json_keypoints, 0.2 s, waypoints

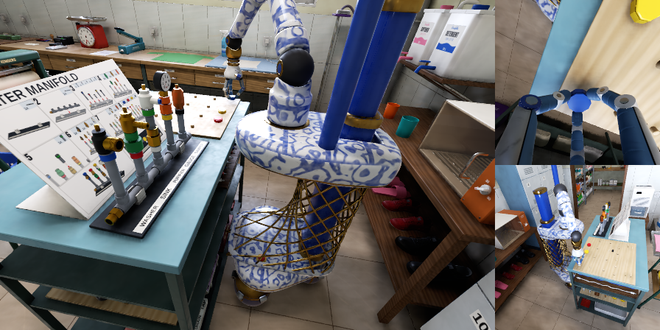R 332 -383 846, 0 0 -100, 100 -4 0, 31, tips 0 -20 145, 21 12 146, -23 13 146. Base. Camera 99 754 1235, 9 -81 -58, -99 -16 6
{"arm": {"points": [332.0, -383.5, 966.4, 306.3, -382.3, 846.4, 357.3, -384.4, 846.3], "thumb": [0.0, -20.0, 145.3], "index": [21.3, 12.3, 145.9], "middle": [-22.7, 12.6, 146.0]}, "base": [0.0, 0.0, 0.000]}

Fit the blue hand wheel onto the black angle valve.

{"arm": {"points": [332.4, -358.2, 999.8, 314.1, -357.2, 879.9, 350.2, -358.7, 879.8], "thumb": [0.0, -2.1, 136.4], "index": [-4.3, -2.1, 130.8], "middle": [2.9, -1.5, 131.6]}}
